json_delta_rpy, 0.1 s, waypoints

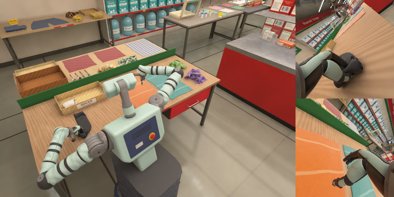R 535 -434 903, 0 0 -100, 70 -72 0, 59, tips 13 3 104, 18 75 106, 3 75 106. L 454 227 768, 10 -17 -98, -49 85 -20, 18, tips 12 -23 105, 18 -54 106, 3 -54 105. Base. Camera -509 396 1814, 58 -50 -64, -65 -76 0

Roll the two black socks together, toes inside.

{"right": {"position": {"x": 0.1, "y": -0.2, "z": 0.3}, "thumb": {"thumb_x": 0.1, "thumb_y": -0.3, "thumb_z": 0.0}, "index": {"index_x": 0.0, "index_y": 0.2, "index_z": 0.0}, "middle": {"middle_x": 0.0, "middle_y": 0.2, "middle_z": 0.0}}, "left": {"position": {"x": 1.5, "y": -1.3, "z": -2.0}, "grip": 0.00, "thumb": {"thumb_x": 0.0, "thumb_y": -4.1, "thumb_z": -0.1}, "index": {"index_x": 0.0, "index_y": 7.0, "index_z": -1.0}, "middle": {"middle_x": 0.0, "middle_y": 5.0, "middle_z": 0.0}}, "base": {"forward": -0.1, "left": 0.3, "turn_left": 0.0}}
